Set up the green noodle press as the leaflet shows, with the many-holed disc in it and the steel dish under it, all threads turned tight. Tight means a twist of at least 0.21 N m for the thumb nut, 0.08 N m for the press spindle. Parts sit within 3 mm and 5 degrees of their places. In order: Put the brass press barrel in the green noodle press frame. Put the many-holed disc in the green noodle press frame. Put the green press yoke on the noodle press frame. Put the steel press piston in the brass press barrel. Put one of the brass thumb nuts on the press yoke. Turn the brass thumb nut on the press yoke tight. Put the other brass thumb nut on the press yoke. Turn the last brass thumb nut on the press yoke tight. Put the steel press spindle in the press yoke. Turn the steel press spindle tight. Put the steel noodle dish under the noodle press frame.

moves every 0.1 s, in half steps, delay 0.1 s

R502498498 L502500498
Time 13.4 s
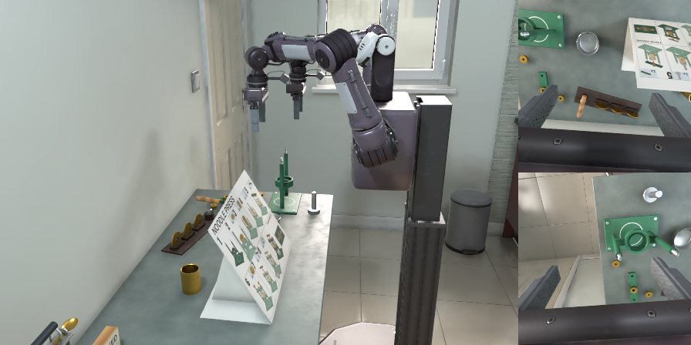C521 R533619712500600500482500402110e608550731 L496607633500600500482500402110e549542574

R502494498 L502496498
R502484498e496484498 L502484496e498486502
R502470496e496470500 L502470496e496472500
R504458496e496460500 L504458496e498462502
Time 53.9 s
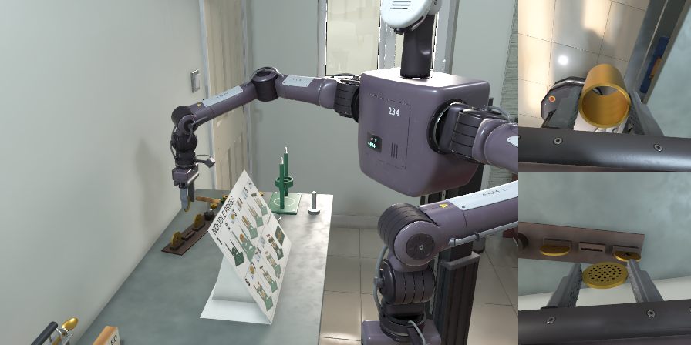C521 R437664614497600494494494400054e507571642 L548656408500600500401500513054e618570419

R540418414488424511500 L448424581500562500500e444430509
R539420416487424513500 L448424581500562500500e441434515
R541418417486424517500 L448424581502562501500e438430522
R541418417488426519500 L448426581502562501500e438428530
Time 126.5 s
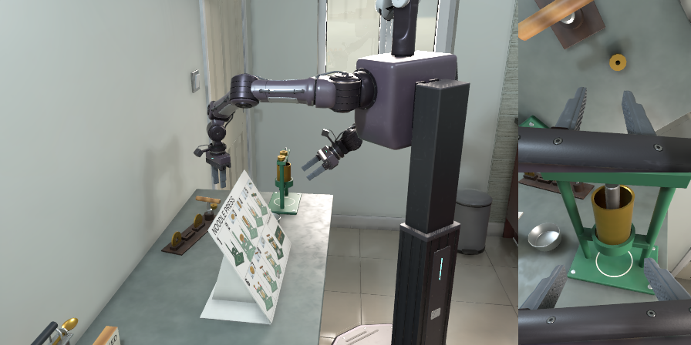C521 R538672689419557491489500599093e642592743 L452683684500600500432500573042e488579627

L472536503502454501500
L484522500500472503500
L496508499499486502500
L501500498500496500500
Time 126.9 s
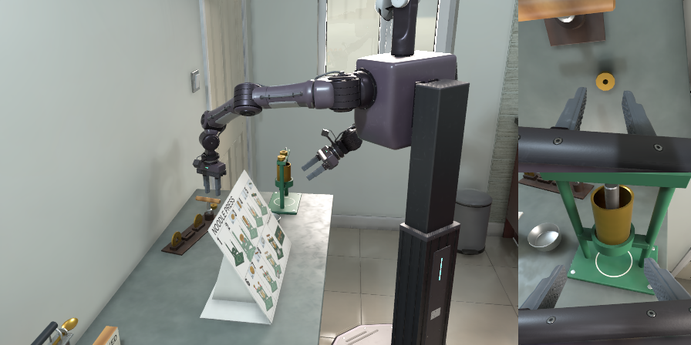C521 R538672689419557491489500599093e642592743 L448689685500600500416500554042e489585632

hold
hold
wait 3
L504494498
hold
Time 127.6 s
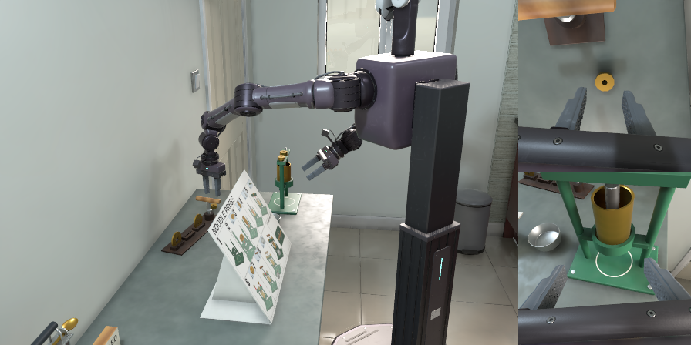C521 R538672690419557491489500599093e642592743 L448689685500600500416500554042e489584632

hold
hold
L504512498
L503528500
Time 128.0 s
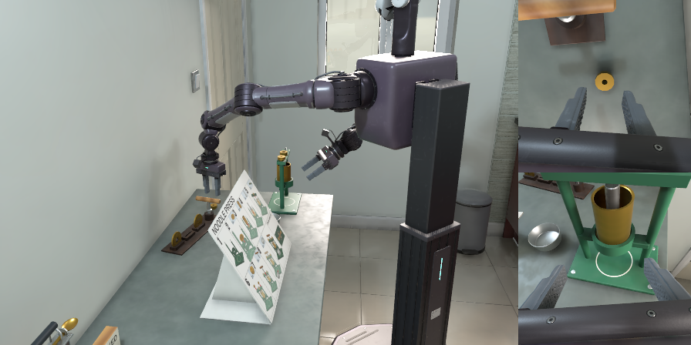C521 R538672689419557491489500599093e642592743 L447689685500600500416500554042e489585632

L503548500
L504560501500502500500
L506550499
L504532498
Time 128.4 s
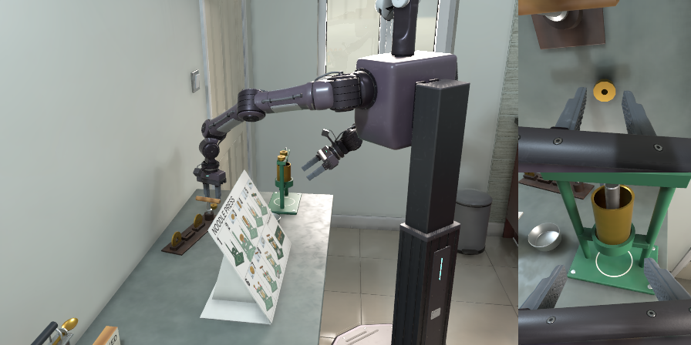C521 R538672690419557491489500599093e642592743 L448701685501600500416501555042e493593638

L503514497
hold
hold
L504496498
